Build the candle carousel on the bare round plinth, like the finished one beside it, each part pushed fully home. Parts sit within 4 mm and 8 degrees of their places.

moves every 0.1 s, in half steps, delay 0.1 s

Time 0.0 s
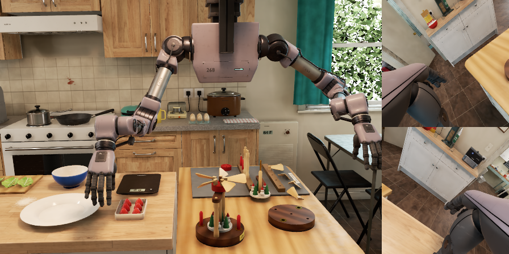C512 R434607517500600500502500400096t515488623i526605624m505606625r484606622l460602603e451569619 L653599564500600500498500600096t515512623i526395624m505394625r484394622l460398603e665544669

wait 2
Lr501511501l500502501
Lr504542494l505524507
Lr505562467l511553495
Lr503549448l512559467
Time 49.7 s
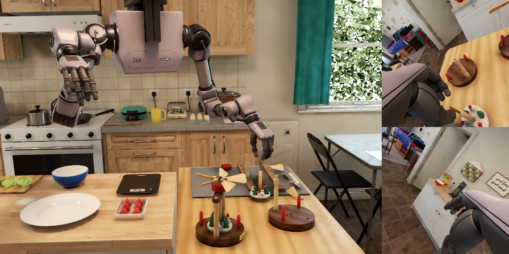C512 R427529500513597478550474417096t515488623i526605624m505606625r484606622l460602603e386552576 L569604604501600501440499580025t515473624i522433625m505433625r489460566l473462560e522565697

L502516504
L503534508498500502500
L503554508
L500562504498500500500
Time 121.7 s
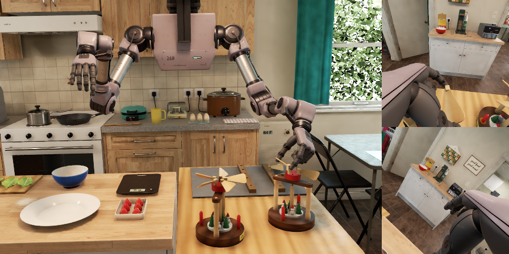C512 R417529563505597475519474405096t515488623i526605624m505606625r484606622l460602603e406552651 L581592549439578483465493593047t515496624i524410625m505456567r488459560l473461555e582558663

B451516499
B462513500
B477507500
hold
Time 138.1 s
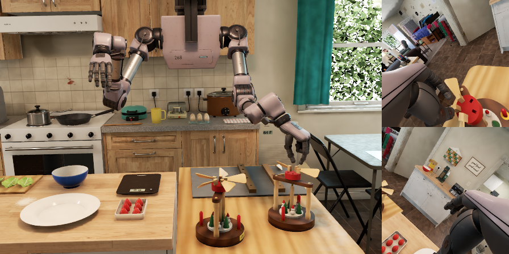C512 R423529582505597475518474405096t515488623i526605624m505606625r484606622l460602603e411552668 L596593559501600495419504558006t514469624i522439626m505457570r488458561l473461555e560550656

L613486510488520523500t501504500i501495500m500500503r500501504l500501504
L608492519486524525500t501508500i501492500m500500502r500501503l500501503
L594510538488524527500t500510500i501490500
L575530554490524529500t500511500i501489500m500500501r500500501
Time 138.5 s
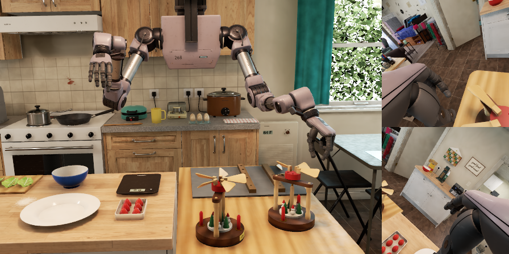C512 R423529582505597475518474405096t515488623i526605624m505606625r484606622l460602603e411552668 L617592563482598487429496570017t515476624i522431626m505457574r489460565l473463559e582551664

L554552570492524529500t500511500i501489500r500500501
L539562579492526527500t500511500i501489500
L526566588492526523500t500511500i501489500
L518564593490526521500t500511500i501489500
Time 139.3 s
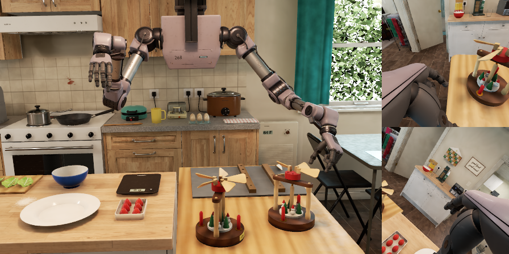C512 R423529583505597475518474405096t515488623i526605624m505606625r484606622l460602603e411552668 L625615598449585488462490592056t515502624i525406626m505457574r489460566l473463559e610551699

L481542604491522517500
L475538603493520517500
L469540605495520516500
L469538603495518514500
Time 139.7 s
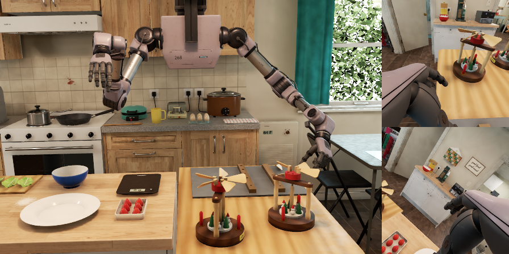C512 R423529583505597475518474405096t515488623i526605624m505606625r484606622l460602603e411552668 L620622620438578492478492597057t515503624i525405626m505457574r489460566l473463559e617546714

L471538603495516512500
L473536603493512509500
L481536604490508503500
L487538607488504499500
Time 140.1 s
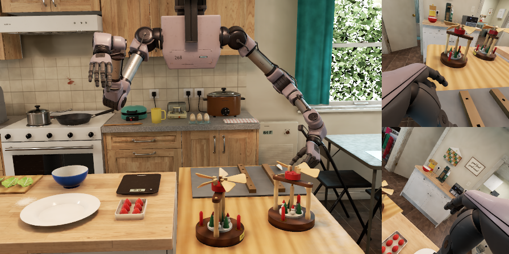C512 R423529583505597475518474405096t515488623i526605624m505606625r484606622l460602603e411552668 L614630641434575494487497599057t515503625i525405626m505457574r489460566l473463559e620542725

L497538609487500493500
L506534598489498489500
L507522564493498491500
hold
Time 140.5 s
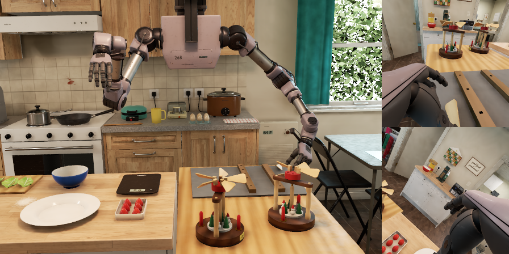C512 R423529583505597475518474405096t515488623i526605624m505606625r484606622l460602603e411552668 L615637660439578487486505599057t515503624i525405626m505457574r489460566l473463559e620538734

hold
hold
hold
hold
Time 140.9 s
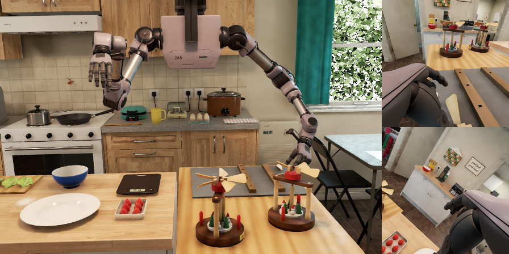C512 R423529583505597475518474405096t515488623i526605624m505606625r484606622l460602603e411552668 L615637660439578487486505599057t515503625i525405626m505457574r489460566l473463559e620538734

L498500500
hold
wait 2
L496516498
L490534499
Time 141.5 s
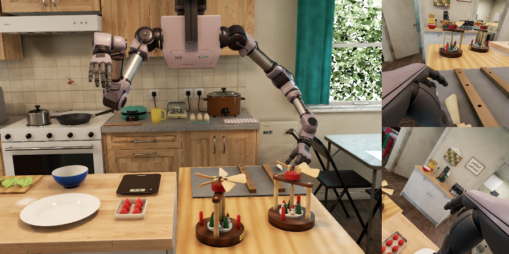C512 R423529583505597475518474405096t515488623i526605624m505606625r484606622l460602603e411552668 L615638660439578487486505599057t515503625i525405626m505457574r489460566l473463559e619539734

L486540497
L488532497
L492524497
L494518501
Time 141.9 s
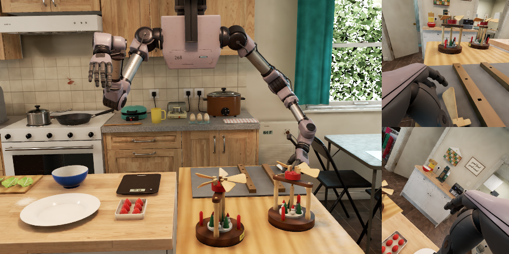C512 R423529583505597475518474405096t515488623i526605624m505606625r484606622l460602603e411552668 L612645659439578487486505599057t515503625i525405626m505457574r489460566l473463559e614546731

L496510500
hold
hold
Lt499499500i500501500
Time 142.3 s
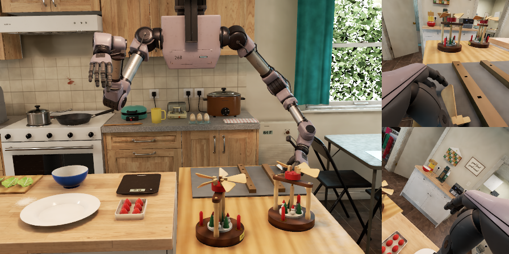C512 R423529583505597475518474405096t515488623i526605624m505606625r484606622l460602603e411552668 L612646659439578488486505599057t516503625i525405626m505457574r489460566l473463559e614547731

Lt499495500i499504500
hold
Lt499495500i499504500
Lt499494500i500504500
Lt499494500i500504500
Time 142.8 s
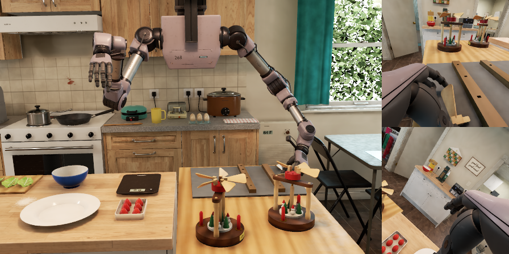C512 R423529583505597475518474405096t515488623i526605624m505606625r484606622l460602603e411552668 L612646659439578488486505599052t516500624i524410626m505457574r489460566l473463559e614547731

Lt499494500i500504500
Lt499496500i500503500
Lt499494501i500504500m500500497r500500497l500500498
L500496500t499493501i500505500
L500488500m500500497r500500497l500500497
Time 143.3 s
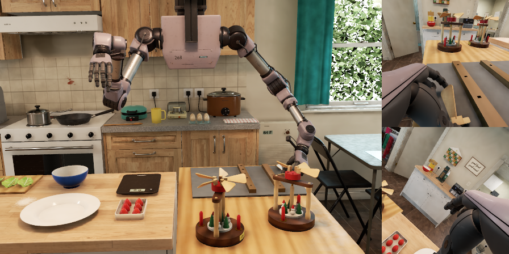C512 R423529583505597475518474405096t515488623i526605624m505606625r484606622l460602603e411552668 L612645659439578487486505599049t516498624i524412626m505457572r489460564l473463558e614547731

L502482500i500505500m500500497r500500497
L502476500
L500472500t501494500m500500497r500499498l500499498
L498472500
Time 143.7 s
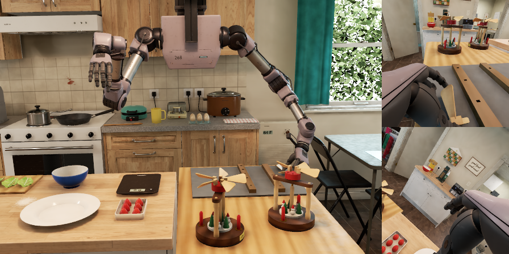C512 R423529583505597475518474405096t515488623i526605624m505606625r484606622l460602603e411552668 L612641659439578487486505599048t515497625i524411626m505457568r489460561l473462555e617543734

L500482500
hold
hold
hold
Lt502495500m500499500
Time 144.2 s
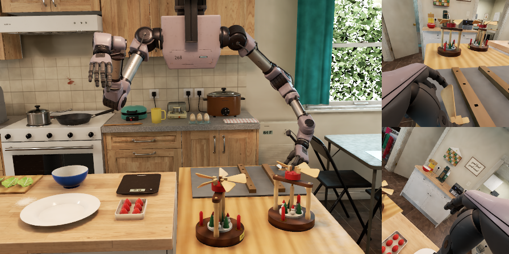C512 R423529583505597475518474405096t515488623i526605624m505606625r484606622l460602603e411552668 L612639659439578487486505599048t515497624i524411626m505457567r488459560l473462554e618541735

hold
hold
L502500500
hold
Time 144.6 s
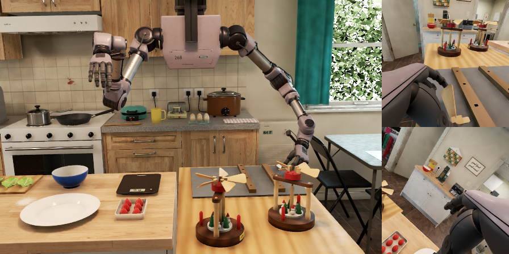C512 R423529583505597475518474405096t515488623i526605624m505606625r484606622l460602603e411552668 L612639659439578487486505599049t516497624i524411626m505456567r488459560l473462554e618541735

hold
hold
L513486461497508490500
L525470422494516480500
L533458397492518475500
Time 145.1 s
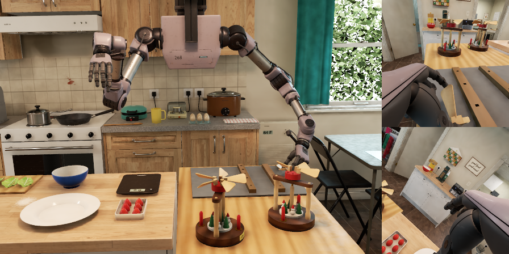C512 R423529583505597475518474405096t515488623i526605624m505606625r484606622l460602603e411552668 L614637655442580488490507599049t516497624i524411626m505456567r488459560l473462554e619541731

L532460401492516473500
L528460403491514471500
L526460399491512471500
L520462400492510473500
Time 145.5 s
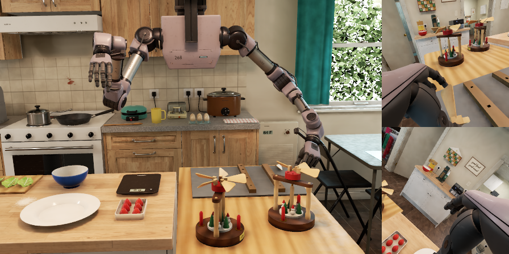C512 R423529583505597475518474405096t515488623i526605624m505606625r484606622l460602603e411552668 L621629634457590490503513599049t516497624i524411626m505456567r488459560l473462554e620542722

L516464400494510472500
L514464400493508470500
L513464399493506468500
L514464400493504468500
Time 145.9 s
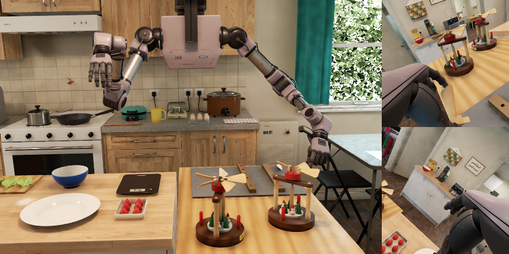C512 R423529582505597475518474405096t515488623i526605624m505606625r484606622l460602603e411552668 L625621613475596487513516598049t516497624i524411626m505456567r488459560l473462554e615548711

L515460398493504466500
L514458406493502466500
L512454409493502466500
L504450409491502465500
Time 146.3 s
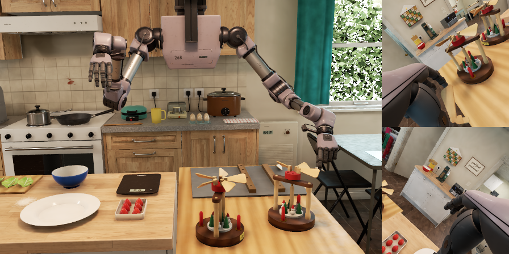C512 R423529583505597475518474405096t515488623i526605624m505606625r484606622l460602603e411552668 L629613592497599483519517597049t516497624i524411626m505456567r488459560l473462554e607553695

L496446408491502465500
L478450411495498464500
L463450413497496464500
L445454418499492466500
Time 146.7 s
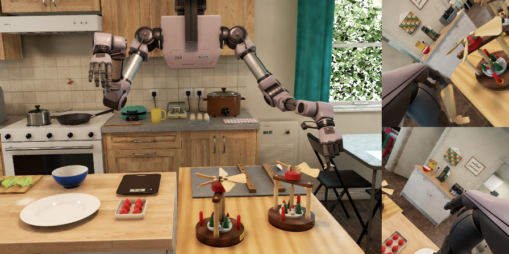C512 R423529583505597475518474405096t515488623i526605624m505606625r484606622l460602603e411552668 L628602573521595479523516596049t516497624i524411626m505456567r488459560l473462554e595555680

L433454425499488466500
L422454434499484468500
L415456441499482468500
L411458447499482468500
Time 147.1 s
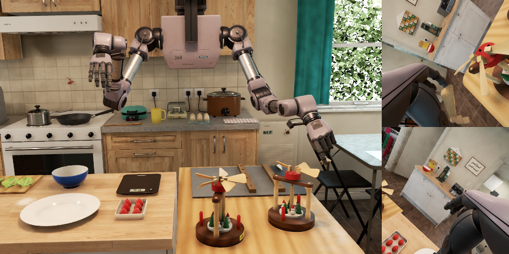C512 R423529583505597475518474405096t515488623i526605624m505606625r484606622l460602603e411552668 L615592558544588482518512598049t516497624i524411626m505456567r488459560l473462554e574555666

L408462452497484466500
L404478456493490464500
L406498460493498464500
L415528467495508468500
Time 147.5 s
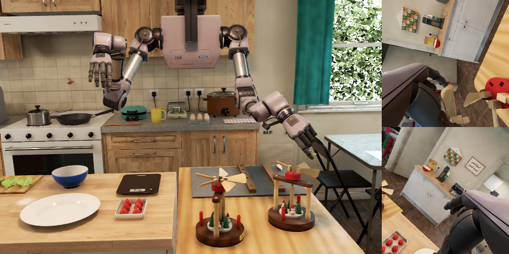C512 R423529582505597475518474405096t515488623i526605624m505606625r484606622l460602603e411552668 L596585548565575484511511599049t516497624i524411626m505456567r488459560l473462554e555552658

L426548474498514472500
L455554488498512482500
L482542496499508494500
L502522500
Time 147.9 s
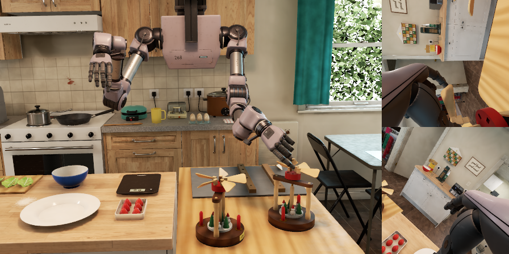C512 R423529583505597475518474405096t515488623i526605624m505606625r484606622l460602603e411552668 L583593544574563478520510598049t516497624i524411626m505456567r488459560l473462554e551550656

hold
hold
hold
L504502498500496500500
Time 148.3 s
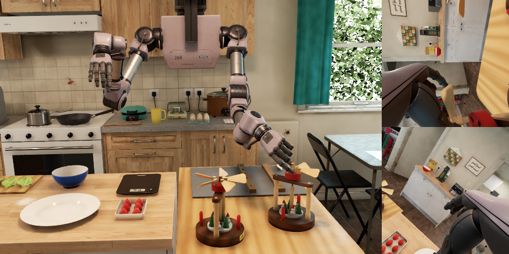C512 R423529583505597475518474405096t515488623i526605624m505606625r484606622l460602603e411552668 L584595544574563478521510597049t516497624i524411626m505456567r488459560l473462554e552550656

L506504498498492500500
L504504498498492500500
L502508500
L500508500
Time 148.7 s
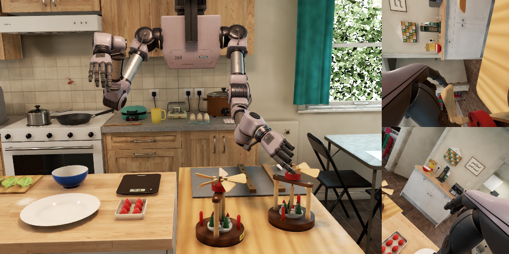C512 R423529583505597475518474405096t515488623i526605624m505606625r484606622l460602603e411552668 L584596543575563480516511598049t516497624i524411626m505456567r488459560l473462554e552548654

L500506500
L500506500
L500508500
hold
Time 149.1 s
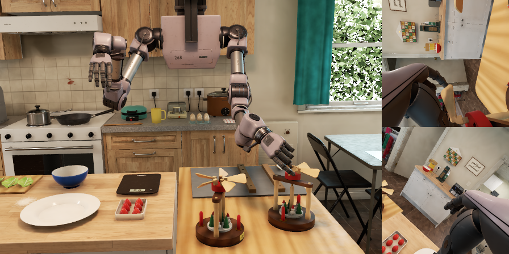C512 R423529583505597475518474405096t515488623i526605624m505606625r484606622l460602603e411552668 L585597543575563480516511598049t516497624i524411626m505456567r488459560l473462554e553548654

hold
hold
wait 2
L498504500502504500500
L496508500504508498500
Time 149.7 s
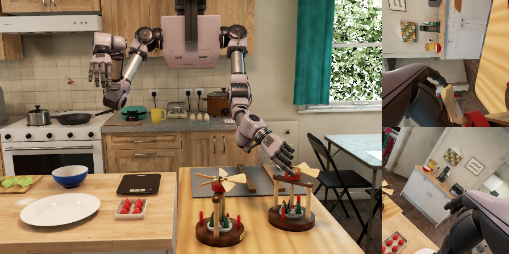C512 R423529583505597475518474405096t515488623i526605624m505606625r484606622l460602603e411552668 L584598543575563480516511598049t516497624i524411626m505456567r488459560l473462554e553548654

L496510502504508498500
L496510502502508498500
L496510502502510498500
L496510502504510498500
